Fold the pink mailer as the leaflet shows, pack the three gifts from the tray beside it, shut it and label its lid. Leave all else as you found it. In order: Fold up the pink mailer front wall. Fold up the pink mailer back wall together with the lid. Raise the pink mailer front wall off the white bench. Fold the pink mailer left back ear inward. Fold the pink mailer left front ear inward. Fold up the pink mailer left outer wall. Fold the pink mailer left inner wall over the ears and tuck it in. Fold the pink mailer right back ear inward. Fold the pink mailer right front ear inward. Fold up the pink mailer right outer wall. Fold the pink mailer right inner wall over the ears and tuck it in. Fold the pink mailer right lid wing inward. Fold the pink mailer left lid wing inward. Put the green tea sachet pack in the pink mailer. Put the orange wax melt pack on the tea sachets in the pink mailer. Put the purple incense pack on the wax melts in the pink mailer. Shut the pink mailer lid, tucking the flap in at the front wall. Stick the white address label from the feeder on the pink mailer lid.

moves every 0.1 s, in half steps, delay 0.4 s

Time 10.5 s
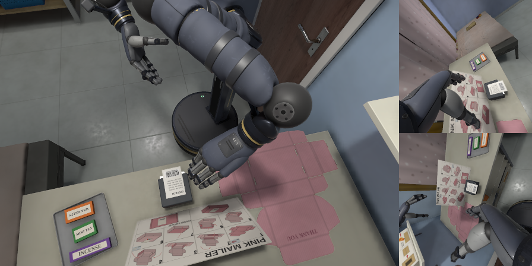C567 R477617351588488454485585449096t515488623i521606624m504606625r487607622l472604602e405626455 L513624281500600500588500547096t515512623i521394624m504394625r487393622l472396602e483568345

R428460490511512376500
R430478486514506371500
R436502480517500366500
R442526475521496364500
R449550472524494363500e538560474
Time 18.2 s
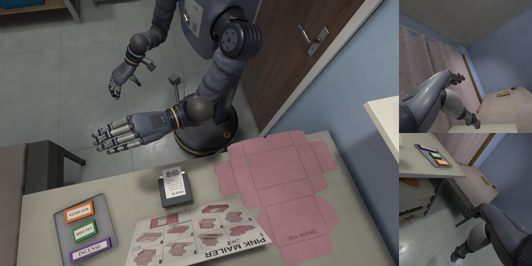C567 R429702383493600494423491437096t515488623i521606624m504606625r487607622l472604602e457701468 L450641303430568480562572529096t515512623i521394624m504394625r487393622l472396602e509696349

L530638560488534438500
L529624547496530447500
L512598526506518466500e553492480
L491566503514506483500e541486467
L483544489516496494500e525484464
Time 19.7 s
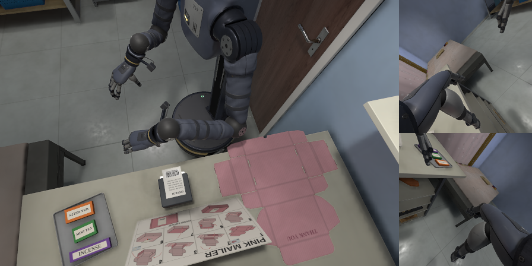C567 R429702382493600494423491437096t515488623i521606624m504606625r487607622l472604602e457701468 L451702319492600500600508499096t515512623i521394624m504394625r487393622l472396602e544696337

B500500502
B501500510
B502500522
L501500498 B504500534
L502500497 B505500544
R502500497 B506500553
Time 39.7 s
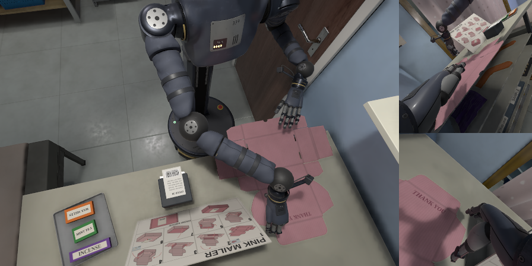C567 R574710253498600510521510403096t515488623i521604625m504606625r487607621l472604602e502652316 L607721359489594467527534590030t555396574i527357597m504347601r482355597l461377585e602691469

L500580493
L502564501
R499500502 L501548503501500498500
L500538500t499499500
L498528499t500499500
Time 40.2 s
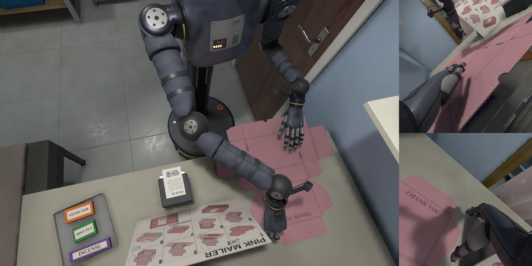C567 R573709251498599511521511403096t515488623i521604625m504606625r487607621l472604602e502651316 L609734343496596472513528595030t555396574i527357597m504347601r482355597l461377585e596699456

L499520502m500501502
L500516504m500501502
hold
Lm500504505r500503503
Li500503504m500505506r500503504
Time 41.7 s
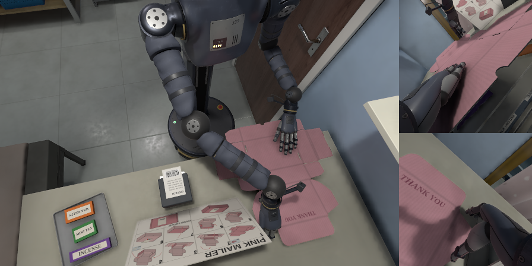C567 R572721252498600509520509402096t515488623i521604625m504606625r487607621l472604602e504656319 L609744343497595469513531594031t555396574i527356596m504345600r482354596l461377585e596699456

R496476517498500499500 Lm500508508
R499468516i501500500e468494484 Lm500508508
R500464514498498499500 Li500504504r500504503
R501456517 Lm500508508
R499450523497498501500
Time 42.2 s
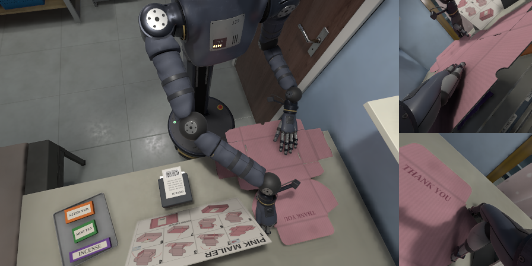C567 R571722256498600507519508402096t515488623i520607624m504606625r487607621l472604602e499659319 L609744343497595469513532594029t555396574i527357597m504346601r482355598l461377585e596699456

R499442531i502498501 Lm500508509r500502503
R498438537498500499500 Lr500501502
R495438544497500498500 Lr501502503
R495440549496498500500 Li500503503m501508508
R493444555i501497501e473486490 Li500502503
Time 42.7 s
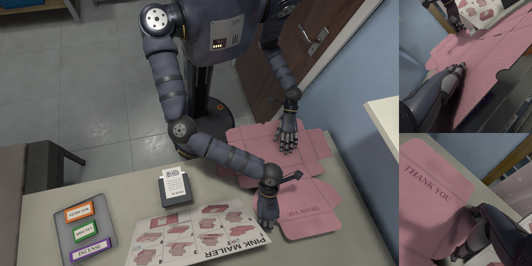C567 R570710260499600505520505402096t515488623i520607624m504606625r487607621l472604602e491657315 L609744343497595468513532594029t555396574i527357598m504347602r482356598l461377585e596699456

R493448559497498501500e475486491
R492454561e478490493
R490458563i501497501 Li500502502r500502502
R490464567500498500500
R489470569i501496501
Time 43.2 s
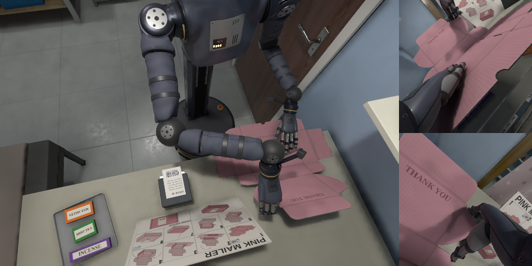C567 R567694275500600500520500402096t515488623i521607624m504606625r487607621l472604602e483655312 L609744343497595468513532594029t555396574i527357597m505347602r483356598l461377585e596699456

R488476571 Lm500508509
R488480573
R487488575i500497501e502502501 Lr500502502
R488496573i500498501 Lm500508508
R489508565 Lm500509509r500501502
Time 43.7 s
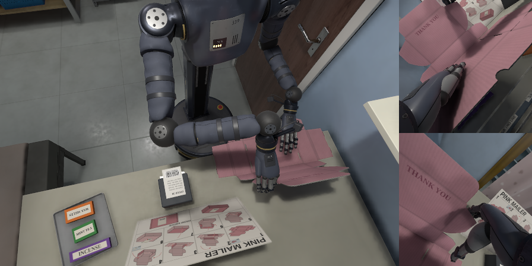C567 R564685291501600499520499402096t515488623i522605624m504606625r487607621l472604602e479655312 L609744343497595468513532594029t555396574i527357597m505346601r482356598l461377585e596699456

R490520556502498501500 Lm500508508
R489528550502496501500 Lm500509509
R490534546502492501500 Lr500503503
R487538542502486501500i500498500 Li500503502r500504504
R487542539502482501500 Lr500503503
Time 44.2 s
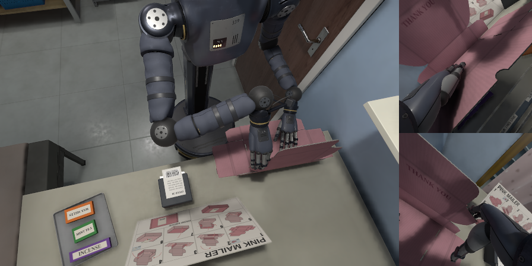C567 R560685310500600500521499402096t515488623i522604625m504606625r487607621l472604602e479658313 L609744343497595468513532594030t555396574i527357597m505346601r482355598l461377585e596699456

R487544535500480500500i499497500 Lr500501501
R487546532500480500500i499493502e470512507 Li500502502
R487550527502480501500i499492503 Li500501501
R488552523502478501500i500492503
R490556520502476501500i500495501 Li500501501m500509510
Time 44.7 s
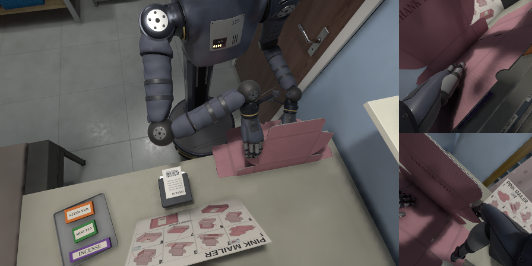C567 R556695322500600500533500406096t515488623i521603624m504606625r487607621l472604602e474664316 L609744343497595468513532594029t555396574i527357597m504346602r482356598l461377585e596699456

R491556513500476500500i500498500 Li500501501
R491546506500482500500i500501499
R493534503502486501500 Li500500501m500509509r500502501
R497522501502492501500i501499500 Lm500510510
Ri501498501 Li500501503
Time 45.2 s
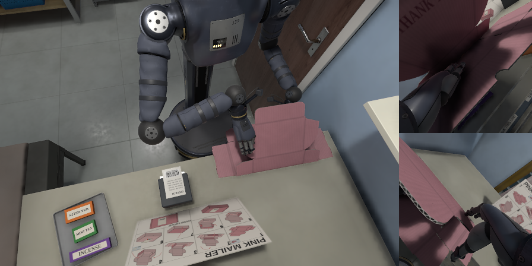C567 R553709328500600500552500415096t515488623i520596627m504606625r487607621l472604602e465668319 L609744343497595469513532594030t555396574i527357596m504346601r482355597l461377585e596699456

Ri501498501 Li500503504r501503503
Ri501497501 Lr501502502
Ri501499500 Li501502502
Ri501500500 Lm500510510r500502502
Ri501501500 Lr500501502
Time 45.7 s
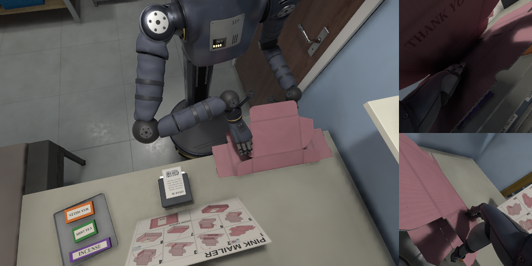C567 R552713329500600499558499419096t515488623i520597626m504606625r487607621l472604602e462668320 L609744343497595469513532594030t555396574i527356597m504346601r482356597l461377585e596699456

Li500503503m500511510
Lr500502503
R505490496502506501500e512492493 Lr500501502
R507472493502514501500 Lm500511511
R514450485502524501500i501500500 Lm500510511
R519432479502530501500 Li500502502r501500500
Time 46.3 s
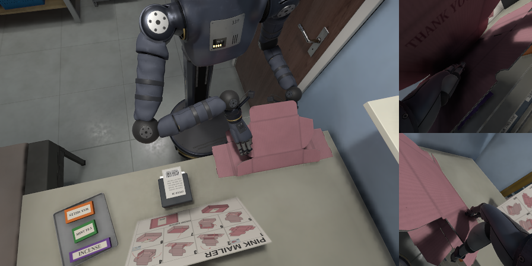C567 R552713329500600499558499418096t515488623i521598626m504606625r487607621l472604602e462669320 L609744343497595469513532594029t555396574i527357597m504347602r482356598l461377585e596699456

R519426467502532501500i500499500
R521430456500530500500e549472484
R522438447499528502500e544468483 Lm500511511
R521444442499526502500i499498501e540468485
R521452435500518500500i499502500 Lr500501500
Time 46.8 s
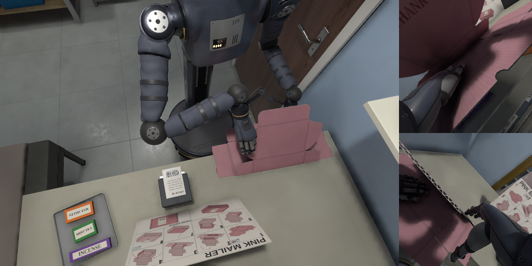C567 R556697323500600500536500407096t515488623i521599626m504606625r487607621l472604602e471666317 L609744343497595468513532594029t555396574i527357597m504346602r483355597l461377585e596699456

R518460428500508500500i500505499 Li500502503
R515476422i500506498 Lr500501501
R510486421
R492474438i500503499 Li500502502
R474458462t500502501i500501500m500498500r500498500l500499501 Li500501501r499501501
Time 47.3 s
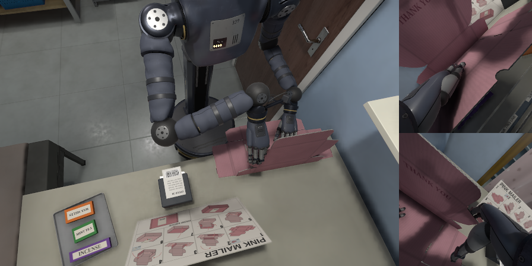C567 R561684306500600500521500402096t515488623i521602625m504606625r487607621l472604602e480657313 L609744343497595468513532594029t555396574i527356597m504346602r483355597l461377585e596699456

R470456488500492500500t500505501i500499500e467474488 Lm500512511
R473468509500482500500t500501500i501500500e465480492 Li499502502
R484482525500474500500i500501500e464492496
R492496535500468500500t500499500e468500501
R497502541500464500500
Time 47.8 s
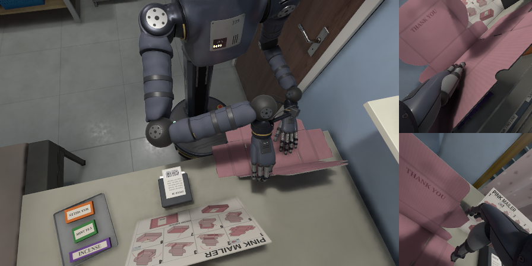C567 R557675296500600500525500403096t515490624i521603625m504605625r487605621l472603603e475651310 L609744343497595468513532594029t555396574i527356597m504346601r482355597l461377585e596699456

R496504543500464500500 Li500502502
R496504543502464501500
R497504541502464501500 Lm501512512
R497504534500470500500 Lr500501502
R499502523500480500500
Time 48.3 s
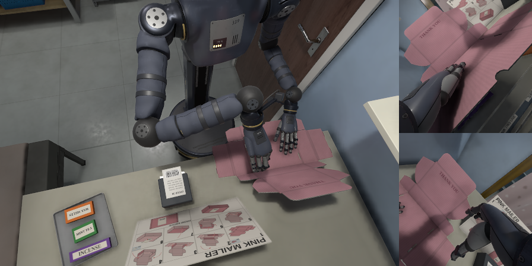C567 R554674305500600499550500414096t515490624i521603625m504605625r487605621l472602603e466651310 L609744343497595469513532594029t555396574i526357597m504347601r482355597l461377585e596699456

R500502512501488498500 Lr501501501
Li500502503r501500500
R501502498502500501500
Lr500501501
Li500501502r500500501
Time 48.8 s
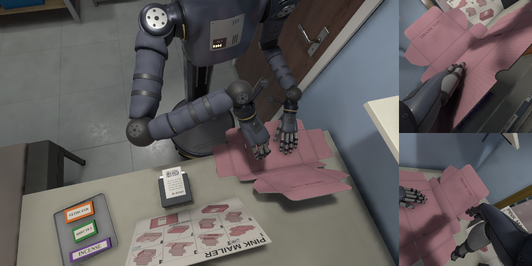C567 R553675313500600500569499428096t515489624i521603625m504605625r487605621l472602603e462652311 L609744343497595469513532594029t555396574i527357597m504346602r482355598l461377585e596699456

Li500501501
hold
R502500497 Li500502503r500500499
R503500495 Li500501501r500501501
Lr500501500
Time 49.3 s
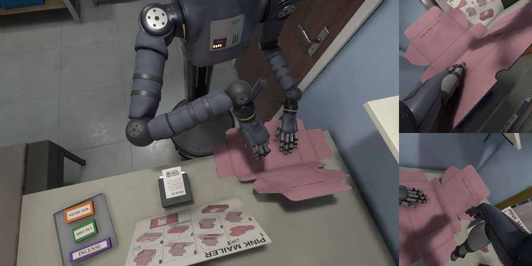C567 R553675313500600500569500428096t515489624i521603625m504605625r487605621l472602603e462652311 L609744343497595469513532594029t555396574i527357597m504346602r483355597l461377585e596699456

Li500500499
R501502498 Li500501500
Li500502501r500501502
R501510503t500498499i500503499m500502500r500502500l500502499 L500508504i500502502
R502526511498504499500 L500496504i500501501
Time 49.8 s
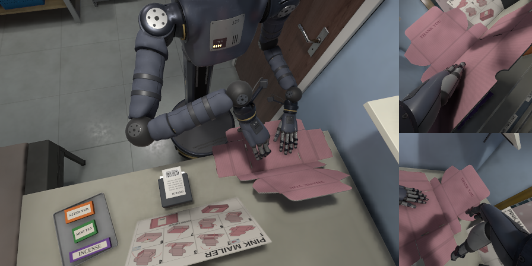C567 R554674313500600500569500428096t515489624i521603625m504605625r487605621l472602603e462652311 L609744343497595469513532594029t555396574i527356597m504346602r483355597l461377585e596699456

R505550522498508499500 L508480505512502500500m501512512r499500500
R507574533497510498500 L528460508517502499500e523498486
R509588541495512497500 L547450511523504498500i500499500m500509508r500499499e544494480
R510592544495512497500 L561452513524504496500m499501500
R508592543498512496500e509554530 L559460512522504495500m499491491
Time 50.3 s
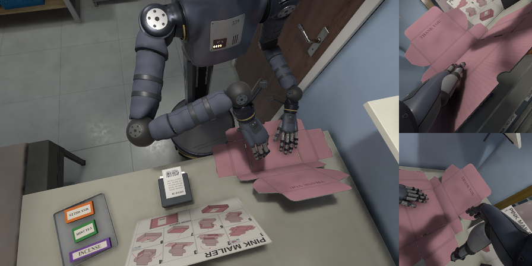C567 R554682316500600499566499425096t515488623i521606624m504606625r487607621l472604602e462655312 L610740344496596472514528595026t555396574i527358597m505353609r482356598l461377585e597699456

R508594543498512496500e510552533 L544470509518504497500m499489489
R505594544497512498500e512554536 L523482505510502499500m500492492
R505592544495514497500e515554540 L509492504504500500500
R505582541495512497500e514548538
R506564532497508498500 L500500500
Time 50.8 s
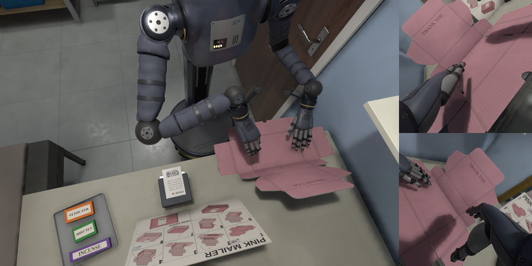C567 R556705326503600496558495419096t515488623i521606624m504606625r487607621l472604602e465670320 L623731347498599489517511598027t555396574i527357597m504350606r482355598l461377585e610696451

R504542519498506499500
hold
R499504502
hold
hold
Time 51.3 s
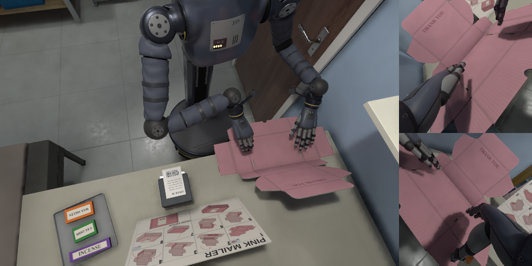C567 R558724335504600492550491414096t515488623i521606624m504606625r487607621l472604602e468681329 L624730348498600491517509598029t555396574i527357597m505347602r482355598l461377585e612695450

hold
hold
L499498502
R497498501
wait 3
Rt502502501i500501500
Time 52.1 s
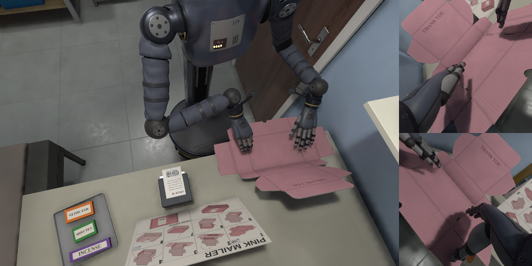C567 R557724336504600492550491414096t515488623i521606624m504606625r487607621l472604602e468681329 L624729348498600491517509598029t555396574i527357597m505347602r482355598l461377585e612695451

Rt526518503i501510496m500506499r500502500
Rt553547493i503520490m500520496r499511496l498503498
Rt555574474i505532478m500533488r498517493l494508495
Rt524586456i505528477m500532484r496531480l491514489
Rt486571459m500520486r497523484l491514487
Ri501505494m500510491
Rt485515492i500501498m500507493r499507493l497504495
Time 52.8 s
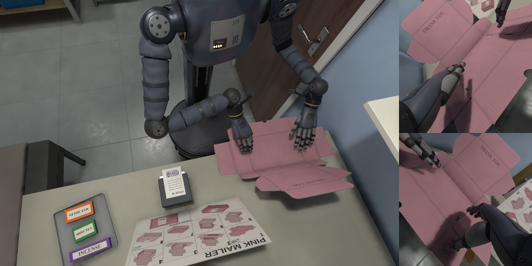C567 R557724336504600492550491414088t558519622i523621617m504621623r487614619l471605602e468681329 L624729348498600491517509598029t555396574i527357597m505347602r482355598l461377585e612695451

Rt493504498l498504496
R500510500m500503497 L500504500
R502532501t498501499 L500512500
R501546503t500501499l500500499 L499520502
R499546502 L499524502
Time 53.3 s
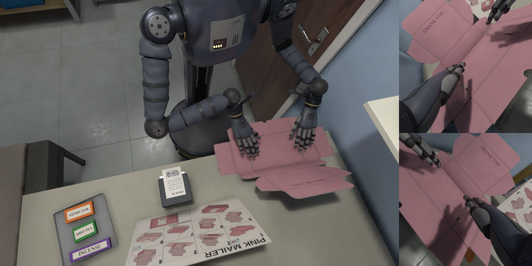C567 R557724336504600492550491414030t558602575i527643597m504651604r483643599l462618591e468681329 L624729348498600491517509598029t555396574i527357597m505347602r482355598l461377585e612695451

R500538500e497504505 L500524500
R500530500l499504495 L500522500
R500524500t501500500 L500522500
R499522502503500499500 L500522500
R499518502t499500500 L500518500
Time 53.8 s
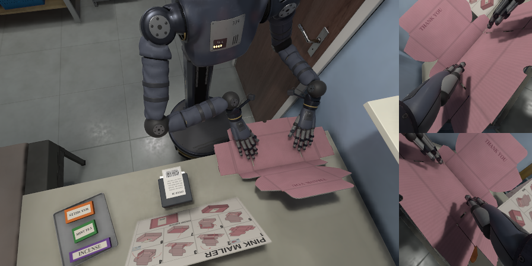C567 R557734336504600492550491414029t556604574i527643597m504653602r483645598l461618591e467684332 L624734348498600491517509598029t555396574i527357597m505347602r482355598l461377585e610696451

R498510499500500500500t497501500 L500510500
Rt496501500 L499506502501500498500
Rt499500500 Lm500502503
R500504500 L500504500i500499499
Rm501497504 Lm500503504
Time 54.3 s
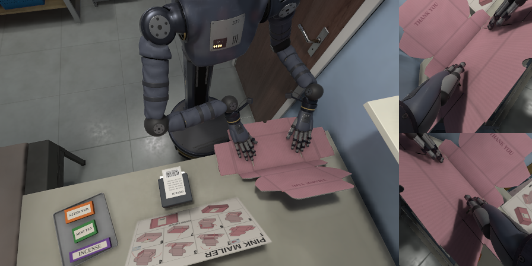C567 R558739336505600492550491414031t557603574i527643597m504656599r483645597l461620589e467685333 L624738348498600491517510598030t555396574i527357597m504345600r482355597l461377585e609696451

Rt501500500r500499501 Li500501500
R500506500m501496505 L500506500i500501500
R500510500i500500501m500495506 L500510500i500501500m500504504
R500512500502500501500m500495507 L500514500
R500516500m500494507 L500516500i500499500m501505506
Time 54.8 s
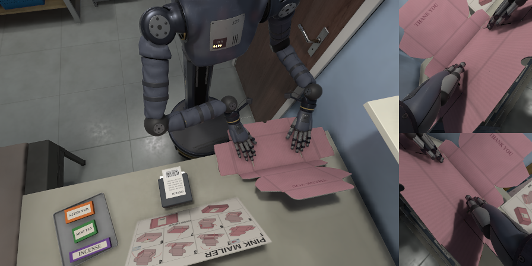C567 R558739336505599491550490414031t555604574i527643596m504656599r483645597l461620589e467685333 L624739348499599490517510598031t555396574i527356597m504344599r482355597l461377585e609696451

R496516500i500497503m501493508r500498502 L497518501
R486514496i500496504 L488516497i500501502
R472514492505498503500i501498502m501492509 L473514494m501507509
R457514486i500499500m500493508 L456514491509500501500m502508510r501502502
R443512482507498504500i500499501m500492509r499498503e447478487 L443514489509498501500i501503503m502508509e464518486
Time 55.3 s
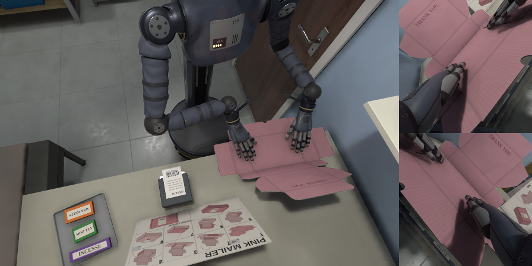C567 R558740336507599489550487414031t556604574i527644596m504656599r482646596l461620588e466686334 L624740348499599488517512598032t555396574i527354595m504343597r482353596l461377585e608696452

R438512482508498505500e442472487 L437512490e458518485
R439512480509498504500m500491510e440472490 L437514490510500499500m503508509r501503503
R438512482509498504500i499498502r499498502e439472494 L440514490510500499500m503510511
R438512482508498505500m500490511e441470495 L439514492510498499500m503511512
R441512481508498505500m499490511 L439514492m503512512r500503503
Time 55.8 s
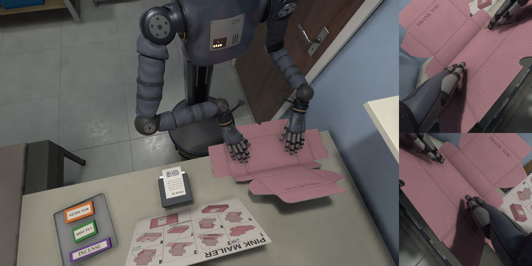C567 R547740332507599488551486415031t556604574i527644596m505656599r483646597l461621588e455682332 L613740345499599487514513598031t555396574i526356596m503344598r482354596l461377585e600699451

R445512481507498504500i499498502m499489512r498497503 L444514490512500500500i501503503m503512512
R455512485i499498503 L455514492m503512512e485506483
R469512492508500505500i499498503m499489512r499497503 L470516495e499504487
R483514496m499489511 L486516500i501502502m503512512e504502491
Li501502503m504512512e504502491
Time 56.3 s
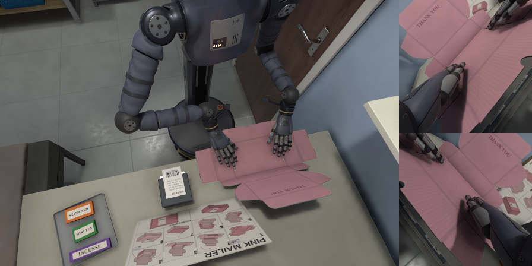C567 R532740327508599488554485417030t556604574i527643597m505655600r482645597l461621588e440675332 L597740342499599486512514598030t555396574i527357597m504345600r482356598l461377585e589702449

Ri500499501m499488511 Li501501502r501501502
Rm500488512 Lm504512513
R496510500m500488512
R496500500 Li501501501m504513513r500502502
R496484500m500487513 Li501501500
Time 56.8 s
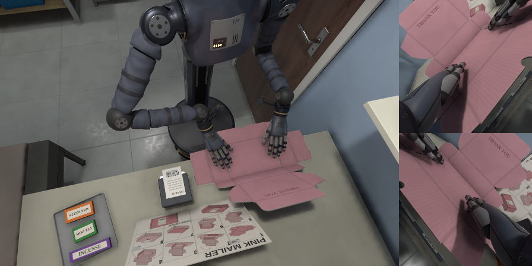C567 R529740326508599488554485417030t556604574i526643597m504655600r482644598l461621588e436673333 L595740341499599486512514598030t555396574i527357597m504346600r482356598l461377585e589702449

R497462498i500500499r500500501 Lm503513513r500501502
R498452499i500501499r500502498e497476482 Lm502513513
R501458498m500501499r501502498 Lm502514513r499501501
R501474498m500508493 Lm502514514r499504504
R501488498m500509491 Li499500501r499505505
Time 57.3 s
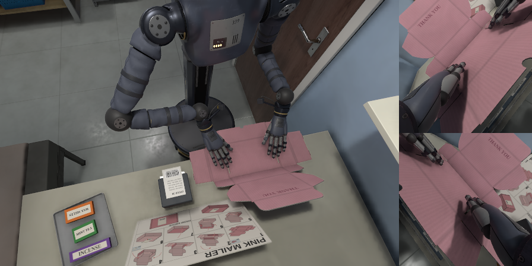C567 R528734326506599490554489417023t556604574i526642598m504643612r482643599l461621588e435671332 L594740341499599486512514598029t555396574i528357597m505346601r483355598l461377585e589703449

Rm500507493 Lr499500499
Rm500504496l500499500 Li499499500r499499498
Rm500502498 Lr499498497
Rl500499500 Lm501513512r499499497
Rl499504495 Li500499498m501513512r499499497
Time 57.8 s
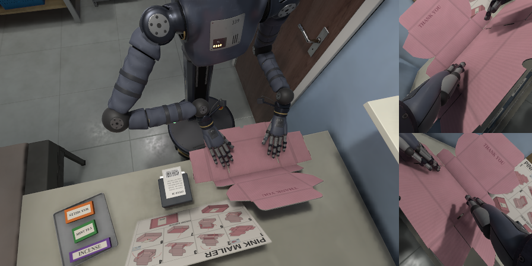C567 R528729327506599492554490416029t556604574i527643597m504652603r483645598l461621588e435668330 L594739341499599486512514598029t555396574i527357597m505347602r483357601l461377585e589702449

R502502497 Lr499499496
hold
Li500499499r499500497
Lr500500499
Li500499499m501514514r501501503
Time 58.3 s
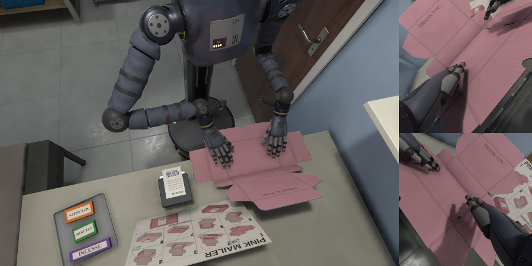C567 R528729327506599492554490416029t556604574i527643597m504653602r483645598l461620589e435668330 L594739341499599486512514598029t555396574i527357598m505346601r482356599l461377585e589702449

Li500499498m501515514r501501503
Re493514515 Li500498498
Re486530534 Lr500500501
Re482538546 Lm501515515
R501500498e485540550 Li500501501m501516515r500499500
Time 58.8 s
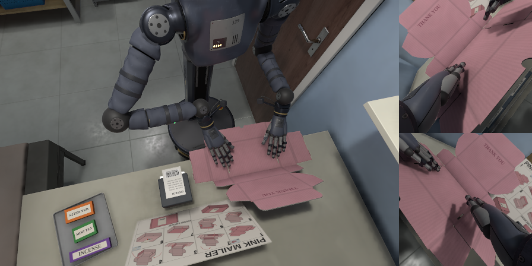C567 R529729326506599492554490416029t556604574i527643597m504653602r483645598l461620589e435668329 L594740341499599486512514598030t555396574i527356596m505345600r482356598l461377585e589702449

Re488540552 Lr500499499
Re491540554 Li500502502r500501501
Re495538556 Lr500501500
Re496538557 Lm501516515r500500499
Re500538559 Lm501516515r500499498
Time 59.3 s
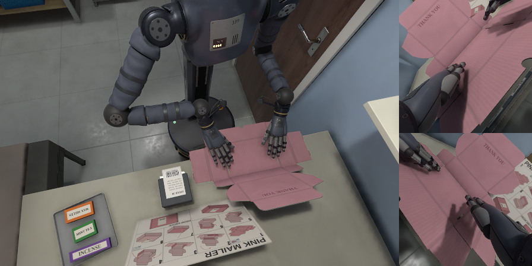C567 R529729326506600492554490417029t556604574i527643597m504653602r483645598l461620589e432677341 L594740341499599486512514598030t555396574i527356596m505346601r482355598l461377585e589702449

Re505538563 Lr500499497
Re504528550 Lr500498497
R501502498 Lr500498496
Lr500498496
Lr500499496
